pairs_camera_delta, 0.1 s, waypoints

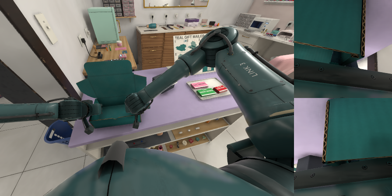R -45 52 555, -2 16 99, -98 18 -5, 18. L -270 67 528, -9 13 99, -99 12 -10, 9. Base. Head -14 46. Camera 458, 0 -70 -71

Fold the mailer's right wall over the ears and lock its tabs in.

R: position x=-3 y=-8 z=-6 rotation rx=+0.0 ry=-3.2 rz=+3.9 grip=+10 | L: position x=+0 y=-1 z=+1 rotation rx=-0.1 ry=+0.9 rz=-0.2 grip=+19 | base forward=+1 left=+0 turn_left=+0.0 | head pan=+0.3 tilt=+0.0
